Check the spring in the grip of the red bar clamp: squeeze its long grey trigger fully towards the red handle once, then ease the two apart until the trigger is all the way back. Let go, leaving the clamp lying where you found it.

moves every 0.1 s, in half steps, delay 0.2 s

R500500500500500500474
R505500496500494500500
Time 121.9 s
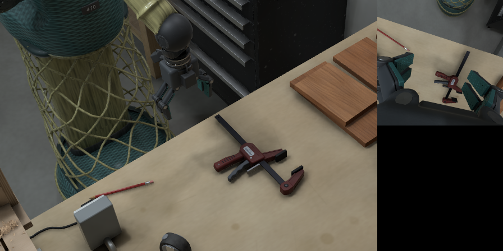C547 R467785528500600501583500556112e392654587

R513500487500484500500
R523502477500470500500
R533504467500458500500
R542508462500448500500
R546512457498442499500
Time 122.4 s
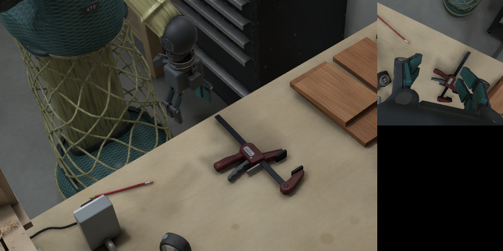C547 R470785526500600501576500565086e392656583

R546520457498440499500
R542528459498438499500
R539538462500438500500
R537544465500438500500
R532550472498438499500
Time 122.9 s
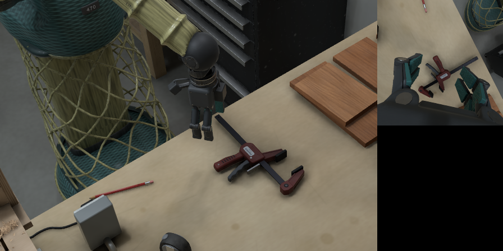C547 R481790515500600500531500595086e393668567

R524556478500440497500
R517556485500444497500
R511552489498448499500
R508542493498458499500
R506530499498470499500
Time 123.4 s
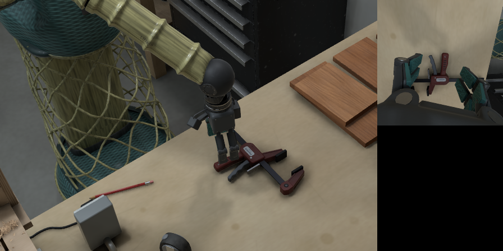C547 R489805507500600501470499596086e396684552

R502518501498484499500
R500506500
hold
R500498500500500500500
hold
hold
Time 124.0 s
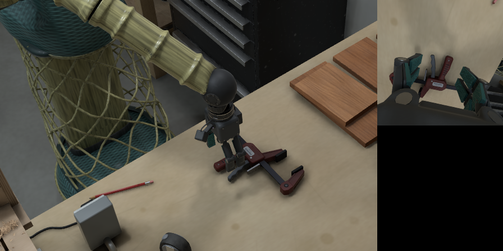C547 R490811506500600500453500588086e396689548

R500516503
R501542506
R501560506500498500500
R502564501
R500554500
R499538502
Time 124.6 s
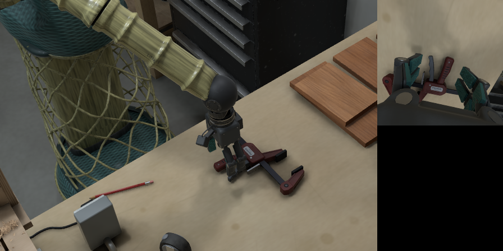C547 R490817507500600500452500588086e398693547

R499520502
hold
hold
R502500501500500500460
R499498504500500500460
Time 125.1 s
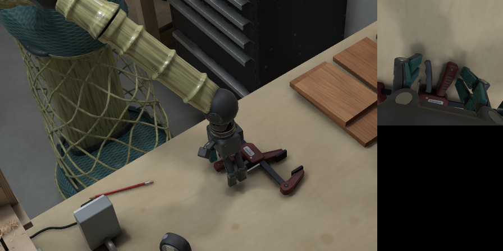C547 R490828507500600500452500588086e401698545

R497498508500500500460
R495496509500500500463
R497496508
hold
hold
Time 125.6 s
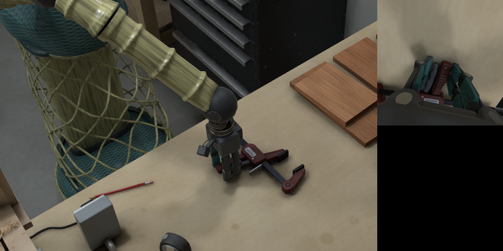C547 R489827508500600500452500588043e400696546

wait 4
R499496502
hold
hold
hold
R502500497500500500510
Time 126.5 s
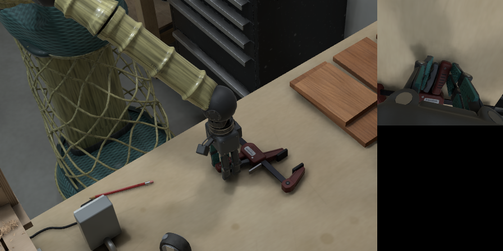C547 R489827509500600500452500588042e400696546

R505500494
R504500495
hold
hold
hold
hold
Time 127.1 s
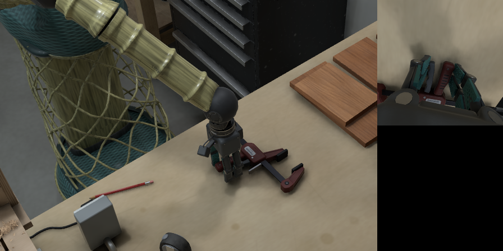C547 R490827508500600500452500588053e401697546

R504500495500500500509
R505502491
hold
hold
hold
hold
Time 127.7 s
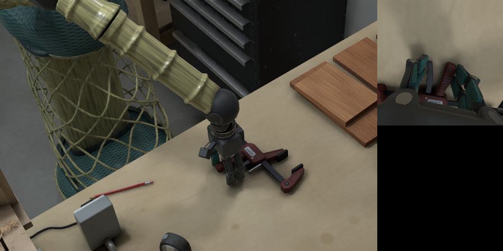C547 R490828507500600500452500587063e401698545

hold
R502500497500500500509
R504500495
hold
hold
R500500500
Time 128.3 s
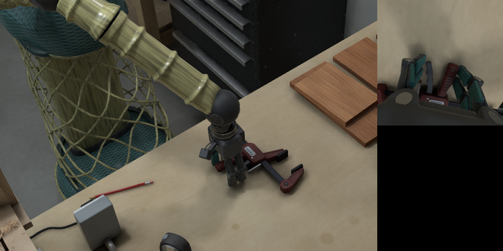C547 R491828506500600500452500588072e401699545

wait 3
R500498500498500499514
R500496500
R500488500
R502474501
R502450501e483476502
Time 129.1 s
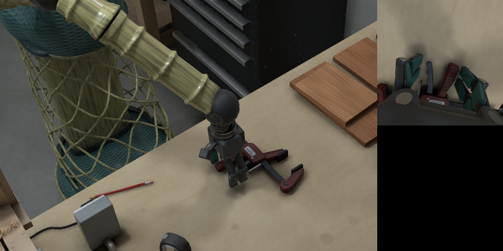C547 R491828506500600500452500588083e401698545

R499426502
R497410500
R499408502
R502424501
R502446501
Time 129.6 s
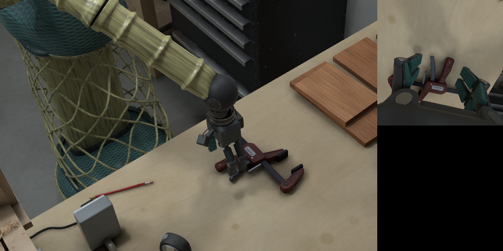C547 R491815506500600499452501588086e396690547

R500474500
hold
hold
hold
hold
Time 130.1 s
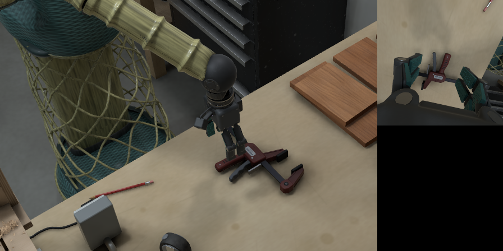C547 R491800506500600500452501588086e393684549

hold
hold
hold
hold
hold
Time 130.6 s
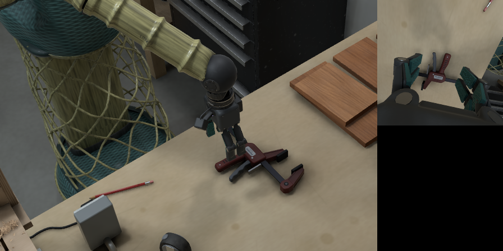C547 R491800506500600500452500588086e393685549

hold
hold
hold
hold
hold
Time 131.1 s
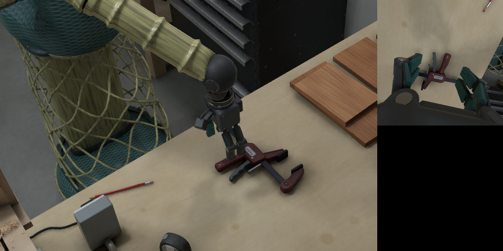C547 R491800506500600500452500588086e393685549

done
